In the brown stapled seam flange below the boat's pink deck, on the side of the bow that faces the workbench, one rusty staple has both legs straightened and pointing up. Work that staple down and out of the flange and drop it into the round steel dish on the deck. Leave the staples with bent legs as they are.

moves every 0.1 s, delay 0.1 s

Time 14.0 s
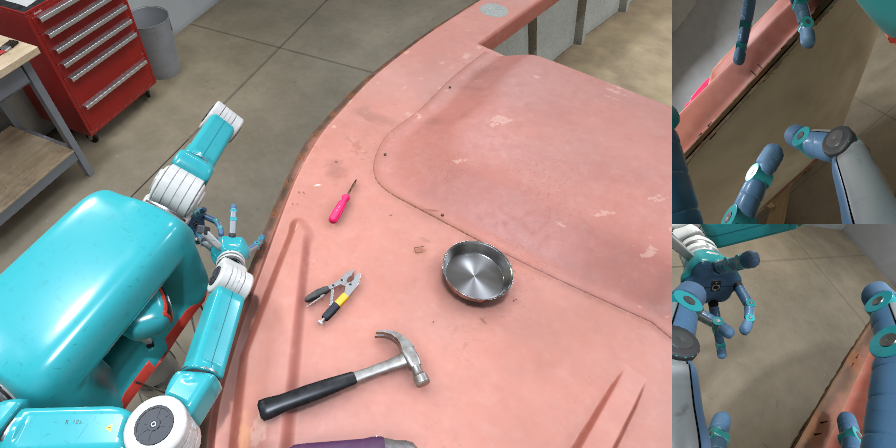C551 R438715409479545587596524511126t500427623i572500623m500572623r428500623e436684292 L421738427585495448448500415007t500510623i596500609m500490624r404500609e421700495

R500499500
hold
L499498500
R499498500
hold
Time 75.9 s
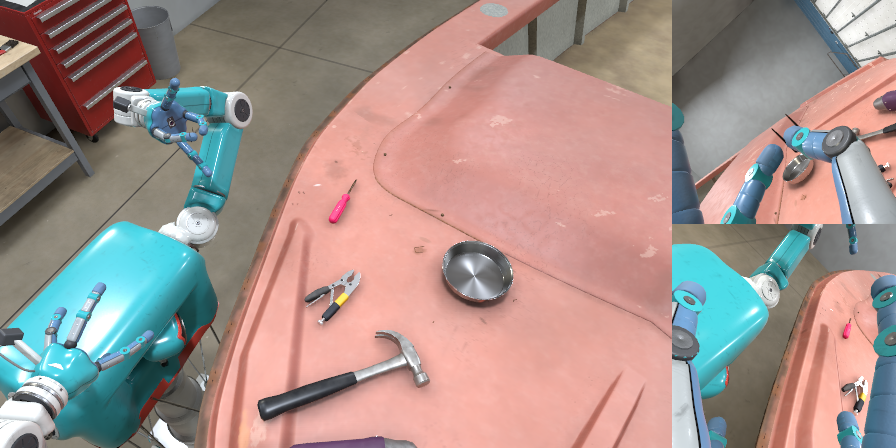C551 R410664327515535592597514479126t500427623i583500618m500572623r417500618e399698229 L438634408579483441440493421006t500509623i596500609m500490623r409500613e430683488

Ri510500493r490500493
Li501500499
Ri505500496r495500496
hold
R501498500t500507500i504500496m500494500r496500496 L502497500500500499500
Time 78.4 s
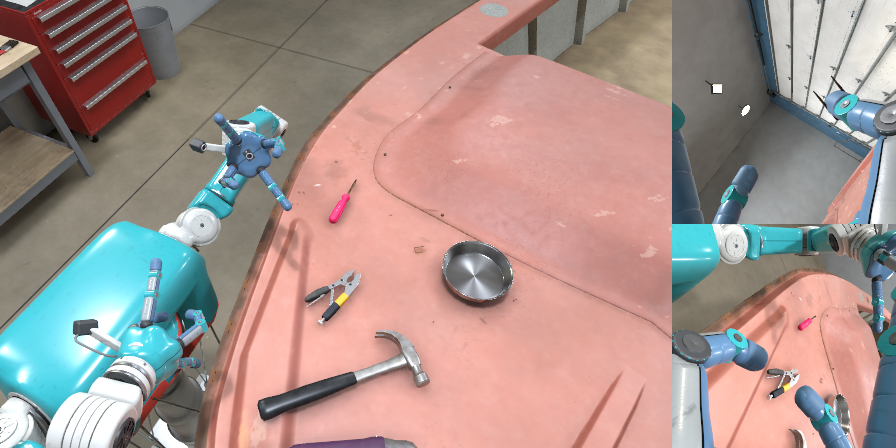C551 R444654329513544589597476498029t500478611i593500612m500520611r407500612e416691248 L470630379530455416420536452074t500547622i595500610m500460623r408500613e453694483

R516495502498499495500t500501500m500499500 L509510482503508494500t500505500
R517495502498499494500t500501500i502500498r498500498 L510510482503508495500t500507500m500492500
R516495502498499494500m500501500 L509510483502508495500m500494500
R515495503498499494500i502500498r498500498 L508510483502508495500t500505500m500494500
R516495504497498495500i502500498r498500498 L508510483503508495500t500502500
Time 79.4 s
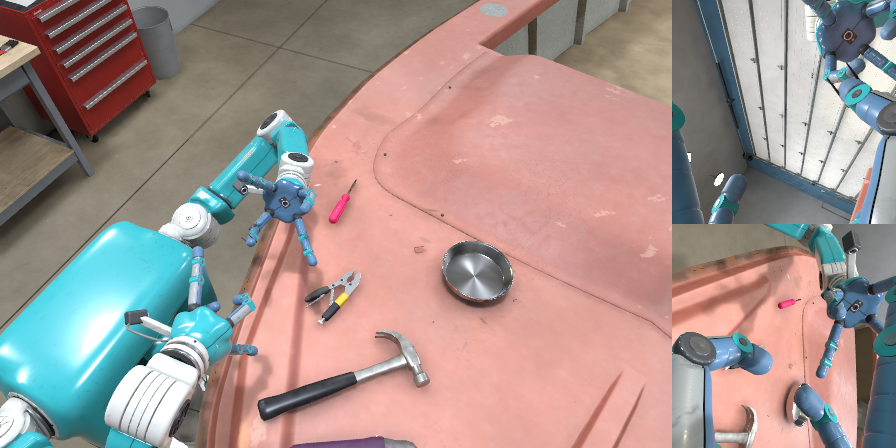C551 R463651332518548586590456506026t500480611i590500614m500520611r410500614e421684260 L480642359494462408418555483093t500555623i595500610m500449623r408500612e465690472

R516499506498499494500 L508508483503508496500t500497500
R515500507498499494500 L506508482504508496500t500497500
R514501508499498495500 L506507482504508496500
R512502509499498495500 L506506482503509496500
R509502509499498496500 L506505483503509496500
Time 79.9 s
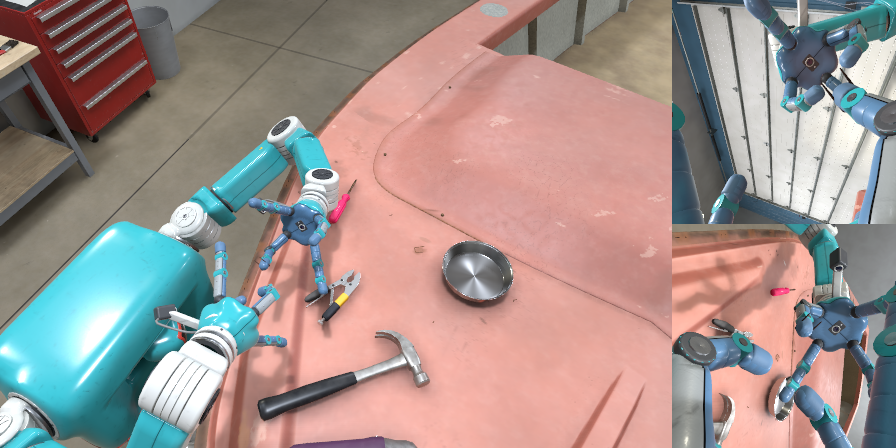C551 R472652336520549585584447511026t500480611i590500614m500520611r410500614e423682266 L484648348474470408422562502089t500551623i595500610m500449623r408500612e474688462

R505502508500498497500 L506505484503508497500
R502502506500499497500 L503503486502506497500e508494482
R500501504 L501502490501504498500t500500499e504493487
L500500496501502499500
hold
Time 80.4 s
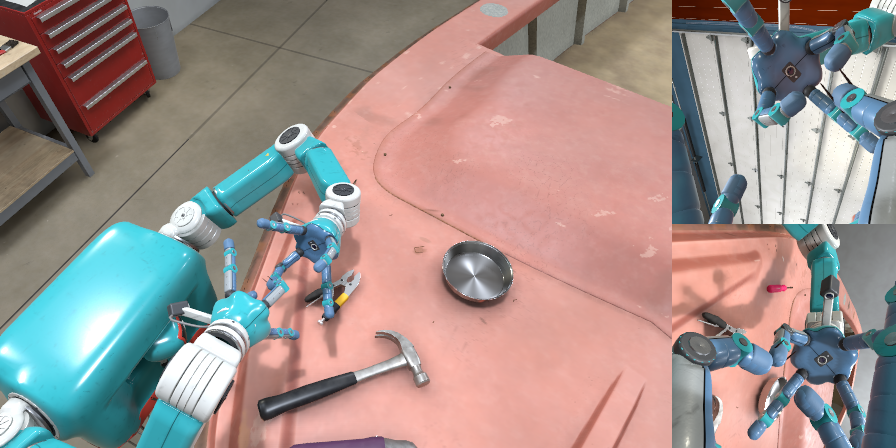C551 R474653338521548585582444512026t500480611i590500614m500520611r410500614e425683268 L486650342465474410424565511089t500551623i595500610m500449623r408500612e477685454

R499498502500499500500
hold
R499499500
Lt500500501
hold
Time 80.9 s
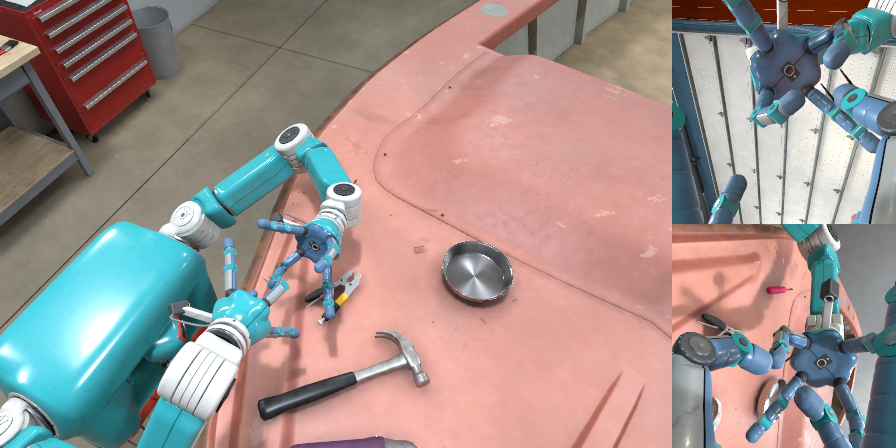C551 R474654339520548585582444513026t500480611i590500614m500520611r410500614e425683268 L486650343465474410424565511089t500551623i595500610m500449623r408500612e477685454

R498498500 L498498501
hold
Lt500501500
R498499501
hold
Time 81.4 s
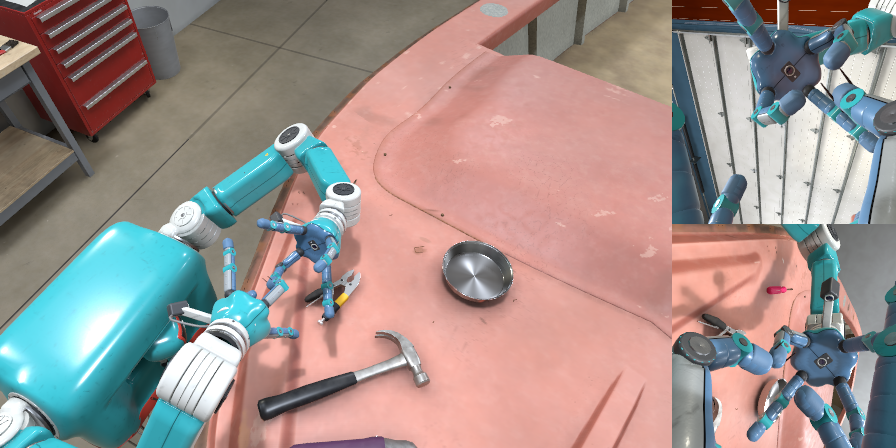C551 R473653339520548585582444513026t500480611i590500614m500520611r410500614e425683268 L486650343465474410424565511090t500552623i595500610m500449623r408500612e477685454

hold
R499500502502502498500
R499502503505503496500
R499504505507503495500
R499504506507504495500
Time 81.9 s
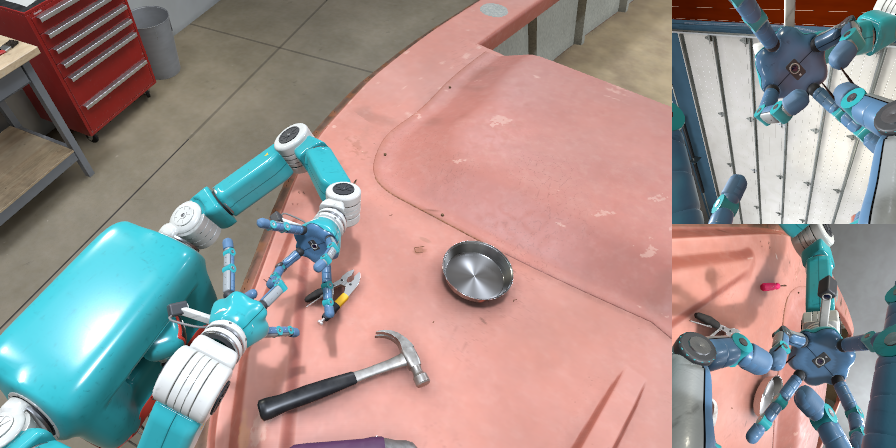C551 R473655340525542587580440506026t500480611i590500614m500520611r410500614e425688265 L486650343465474410424565511090t500552623i595500610m500449623r408500612e477685454

R499504508507504495500
R500504509506503495500 L498498501t500500499
R500503508504502497500e501509496
R500502507503501498500e500504497
R501500505
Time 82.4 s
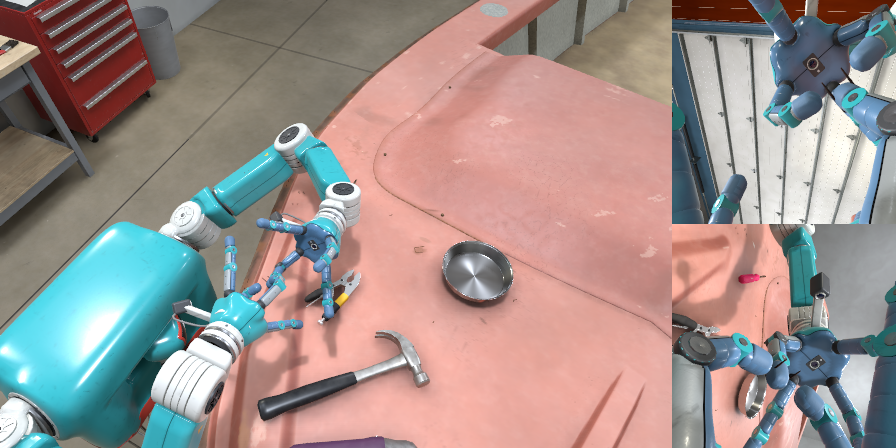C551 R474657344532531589575434495026t500480611i590500614m500520611r410500614e426695261 L486650343465474410424565511090t500552623i595500610m500449623r408500612e477685454

R500500503 Lt500499500
R499499502
R499499502 Lt500499501
Rt500502500i506500495m500498500r494500495 Lt500500501
Rt500505500m500495500
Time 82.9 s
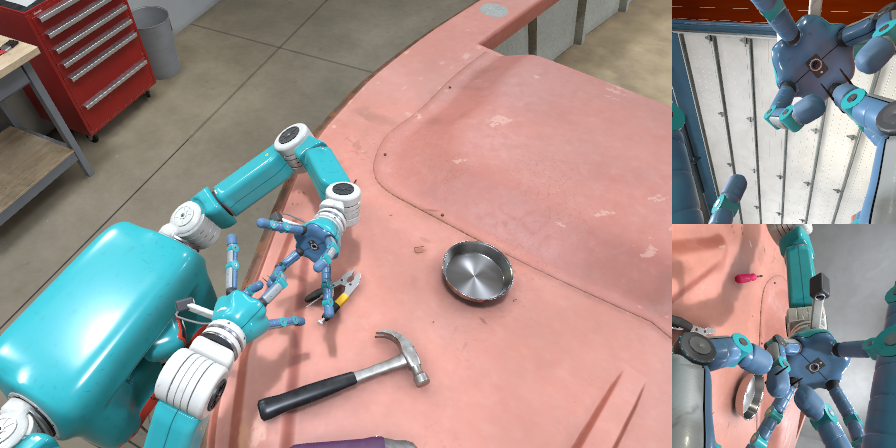C551 R474657345533531589575434495025t500481611i591500613m500519611r409500613e426695262 L486649343465474410424565511089t500551623i595500610m500449623r408500612e477685454

hold
Rt500504500i503500497m500495500r497500497
Rt500504500m500495500
Rt500504500m500495500
Rt500504500m500495500
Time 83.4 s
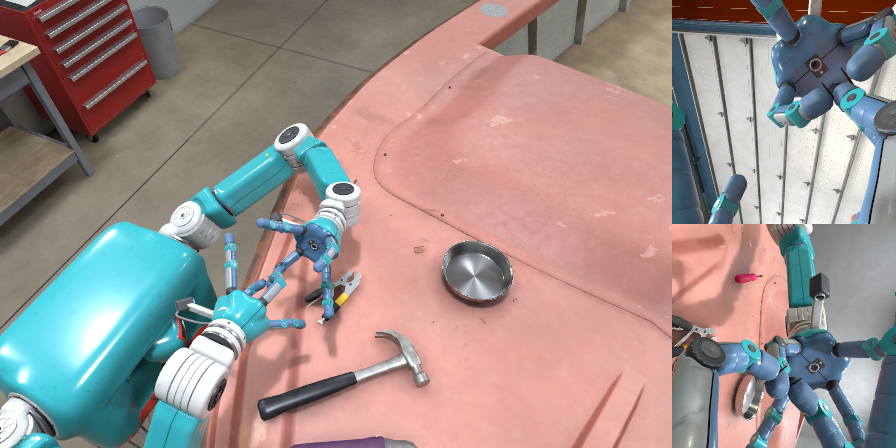C551 R474657345532531589575434495011t500488611i593500611m500513611r407500611e426695262 L486650343465474410424565511090t500552623i595500610m500449623r408500612e477685454

Rt500505500m500499500
Rt500501499m500498498
Rt500503497i502500498m500494496r498500498
Rt500504495i499500501m500490493r501500501
Rt500504496i496500503m500492494r504500503 Lt500500499
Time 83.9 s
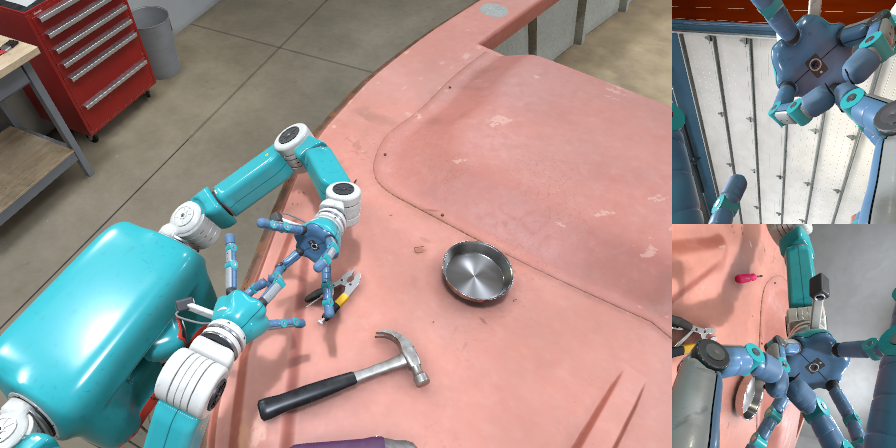C551 R474657345533531589575434495009t500489611i592500612m500512611r408500612e426695262 L486650343465474410424565511090t500552623i595500610m500449623r408500612e477685454

Rt500502498m500494496
Rr502500501
Ri498500501r502500501 Lt500499500
Ri498500502r503500502
Ri497500502r504500502
hold
Ri499500500
Lt500498501
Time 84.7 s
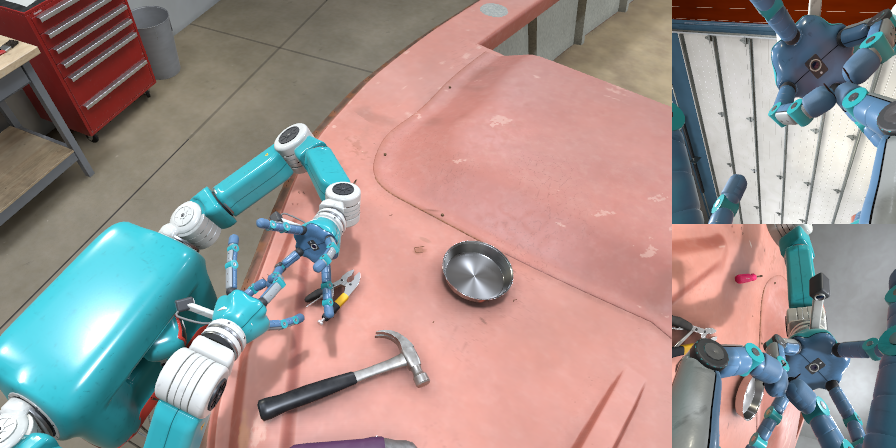C551 R474657345532531589575434495009t500489611i585500617m500511611r416500617e426695262 L486650343465474410424565511090t500552623i595500610m500449623r408500612e477685454

Ri499500500 L499499502
L499499503
L499498503
L499498504
L500498505
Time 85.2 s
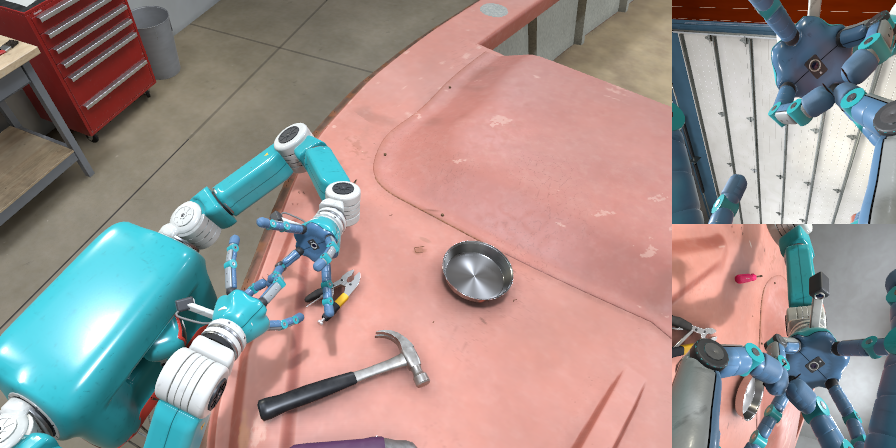C551 R474657345532531590575434495009t500489611i584500617m500511611r416500617e426695262 L486650343465474410424565511090t500552624i595500610m500449623r408500612e477685455

L500498505
Rt500503498r500500501 L500499506t500498499
L500500506t500497499
L501501507t500499500
Rr501500500 L502501509t500501500
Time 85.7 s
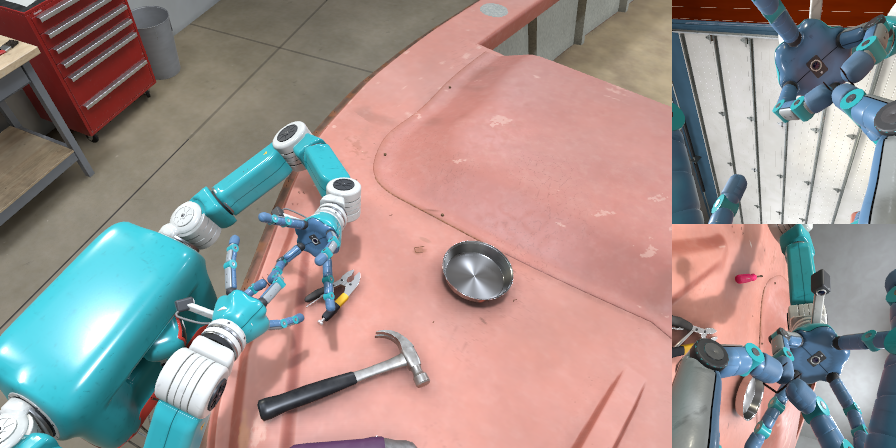C551 R474657345532531589575434495009t500489611i584500617m500511611r415500617e426695262 L486650346465474410424565511088t500550623i595500610m500449623r408500612e476685457

Rr499500499 L502502511
L502502512
Rr499500500 L501500509
hold
hold
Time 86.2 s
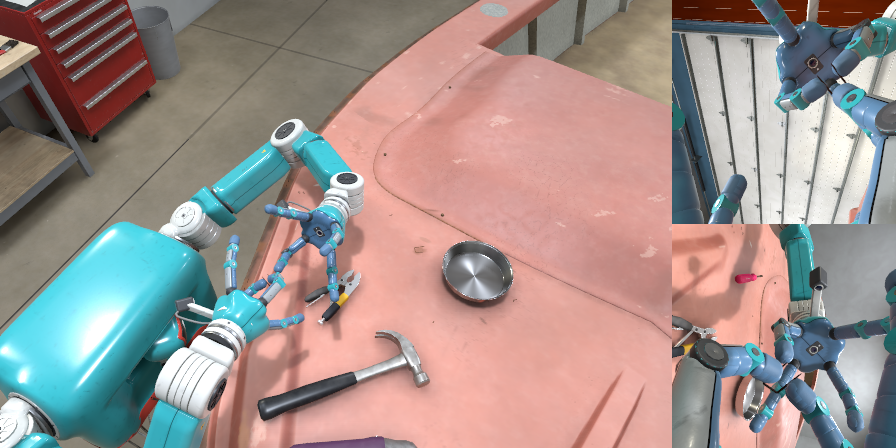C551 R474657345532531589575434495009t500489611i584500617m500511611r414500617e426695262 L488651351465474410424565511089t500551623i595500610m500449623r408500612e474686460

Rr498500498
hold
L498499501t500501500m500499500
Rr502500501 Lt500505501m500494501
Lt500510502m500487502
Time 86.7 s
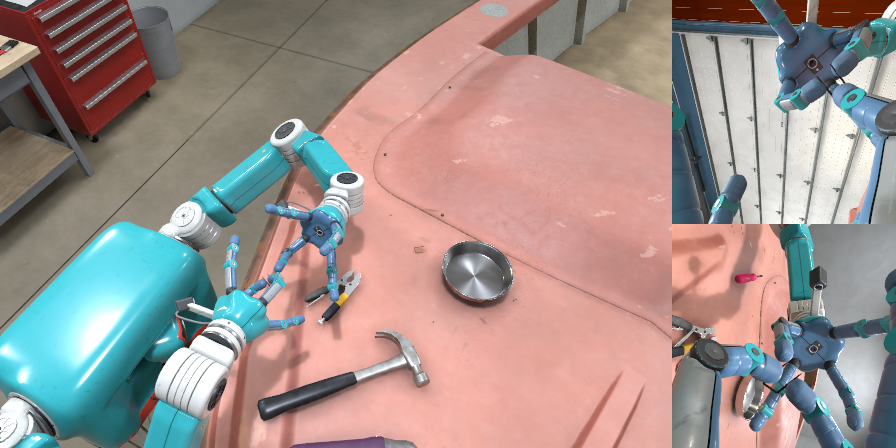C551 R474657345532531589575434495009t500489611i584500617m500511611r413500616e426695262 L488651351465474410424565511092t500553623i595500610m500447623r408500612e474686460

Lt500517500m500482500
Lt500516499m500485499
hold
Lt500505499
Lt500501500
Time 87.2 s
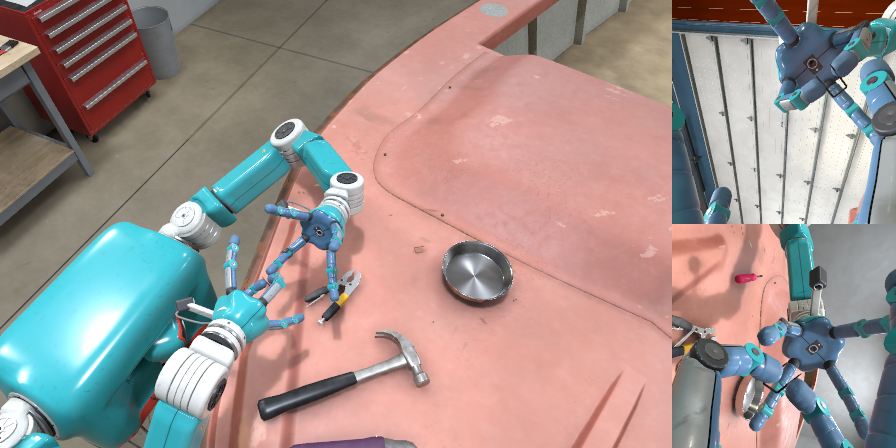C551 R474657345532531589575434495009t500489611i584500617m500511611r415500617e426695262 L488651351465474410424565511126t500573623i595500610m500428623r408500612e474686460

hold
R499499500499501501500 L500499502500499500500t500492500m500507500r496500496
R498501501497502502500 L502501505500494499500t500487500m500512500
R497503502495502503500 L504503507501489500500m500511500
R495505503494502505500 L505504507501485501500t500491500m500510500
R495506503493503505500 L505505505501483502500t500494500m500511500
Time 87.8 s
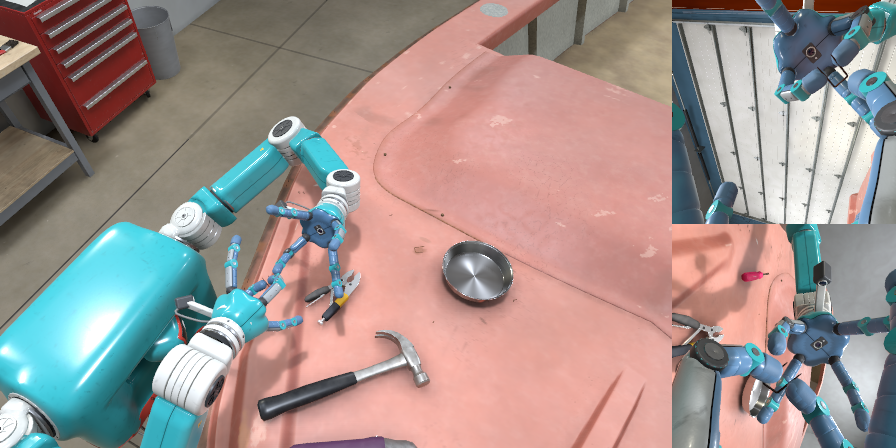C551 R474659345533537587577437497009t500489611i584500617m500511611r415500617e425692262 L490653353476475406424564502108t500560623i595500610m500439624r408500612e470687466

R496506502492504505500 L506506502502483503500t500495500m500511500
R496507502491504506500 L507506500502482504500t500495500m500511500
R496507502492503506500 L508506500502482504500t500494500m500511499
R496507503492503506500 L508507500503483505500t500493500m500511495
R496506502492503506500 L509507499504484506500t500492500m500512492
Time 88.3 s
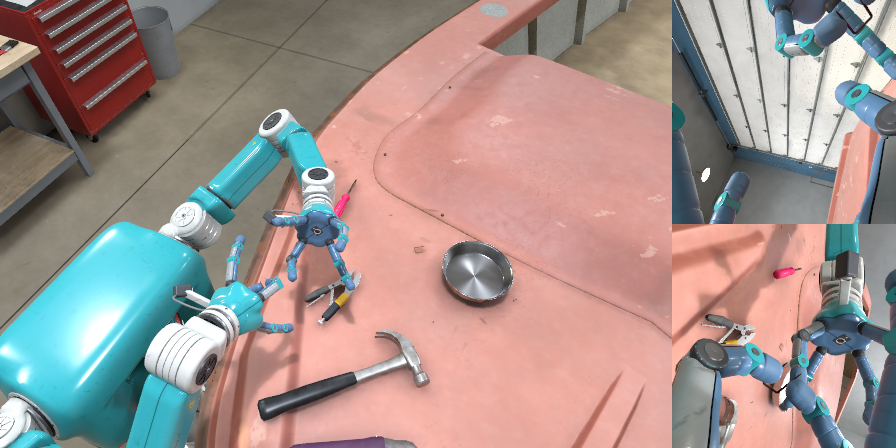C551 R472664346534555577584446501009t500489611i584500617m500511611r415500617e424686264 L496657354513479403423559476079t500550623i595500610m500458622r408500612e465686471

R496506502492503505500 L509508499506484506500t500492499m500513489
R496507502492503505500 L509508500507484507500t500492497m500511492e489482500
R496507502492503506500 L510507501507485508500t500491494m500511495e490483499
R497507503491503506500 L510509502509487508500t500490491m500510498e491483497
R498507502491504505500 L510509503510488508500t500489491m500506500e492483496
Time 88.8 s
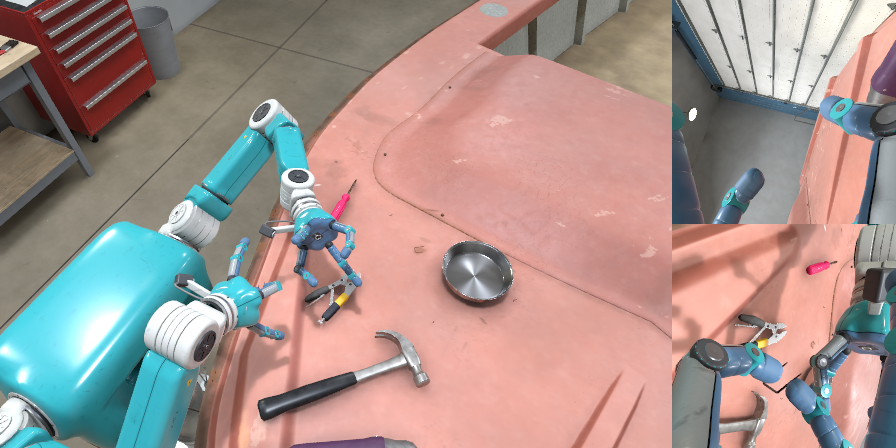C551 R470668347532568566589455504009t500489611i584500617m500511611r415500617e423680269 L502662354540493409424553462051t500538619i595500610m500474611r408500612e459678471

R497507502492504505500 L509509504512489509500t500490494m500505500e493484495
R497508502492503506500 L508508504512490510500t500492497
R497508501492503506500 L507508506513491510500t500494499
R498508501492503506500 L507509507514493510500t500495500
R498508501492503506500 L505508508514495510500t500495500
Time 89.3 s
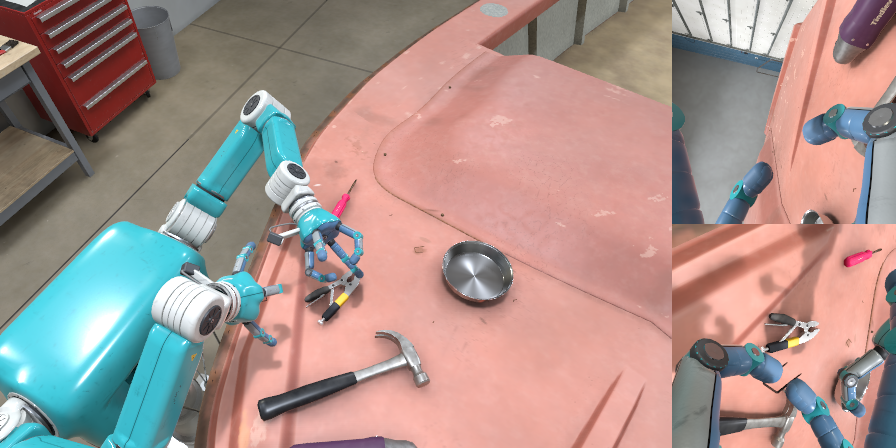C551 R469673347528581552594465504009t500489611i584500617m500511611r415500617e423676274 L507668357555522420422548459031t500524611i595500610m500480611r408500612e457670468

R497508501492503505500 L504508509514496511500t500496498i501500499m500503498r497500497
R498508501492504505500 L502507510514497511500t500499500m500501500r496500497
R498509501492504506500 L501507510515498510500t500499500i502500498m500500501r498500498
R498509500492503506500 L500507511515499510500m500499501
R499509500492503505500 L499507511515500510500r497500497
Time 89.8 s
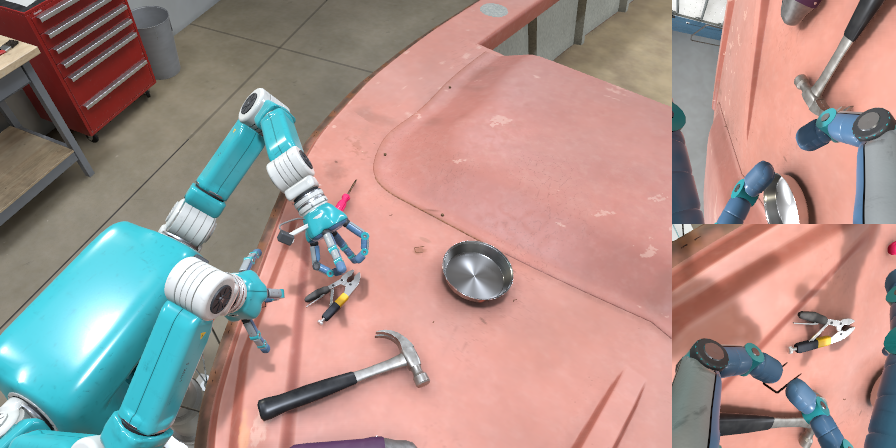C551 R468679347521590537597476503009t500489611i584500617m500511611r415500617e423673280 L509674363552553433415542467026t500520611i595500610m500481611r407500612e458666463

R500510500492503505500 L498507512515501510500
R500510499492503506500 L497507513515501510500e500491489
R500511498491503506500e497494511 L496506513515502510500
R500512498491503505500e496492509 L494506514515502510500
R500513497492504505500e499496508 L493507515515503510500
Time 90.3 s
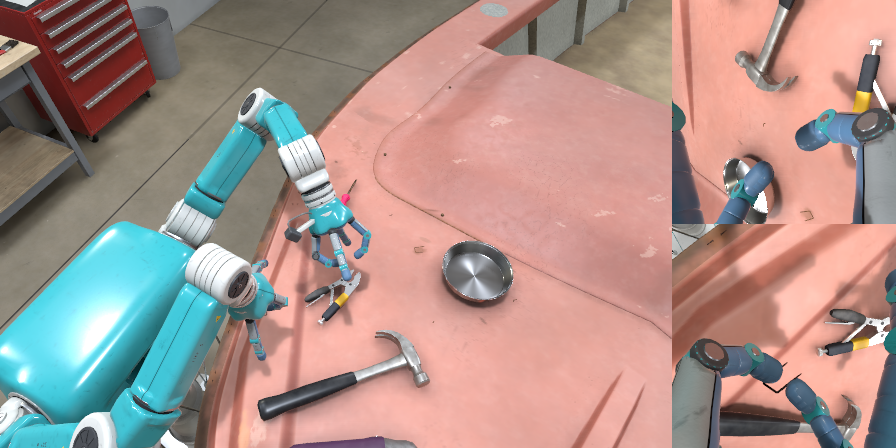C551 R469686345513597521599487500009t500489611i584500617m500511611r415500617e422671287 L507679370537579451407531480026t500519611i595500610m500481611r408500612e459662457

R500516498492503506500e500499509 L493507515516503509500
R501519498492503506500e500499509 L493506516516504509500
R501521498492503505500e499499507 L491506517515504509500
R500524498493503505500e501502504 L489506517515504509500
R500526499495503504500 L489506518515505509500
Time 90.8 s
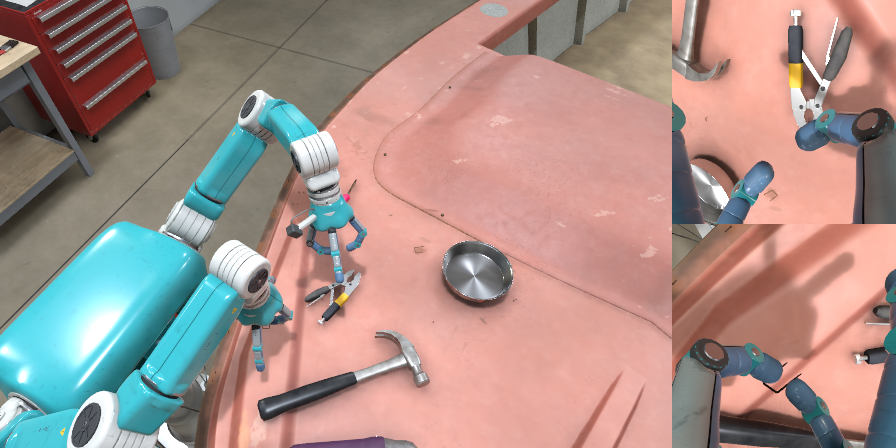C551 R469697343504600505600497495009t500489611i584500617m500511611r415500617e422670291 L502684379518595475402517494026t500519611i595500610m500481611r408500612e460660451

R500524499496502503500 L488506519515506509500e499495494
R500519499 L488506519514506508500
R499514500499500500500 L489504517511505506500
R499510500 L491503513508503505500
L495501506504501502500
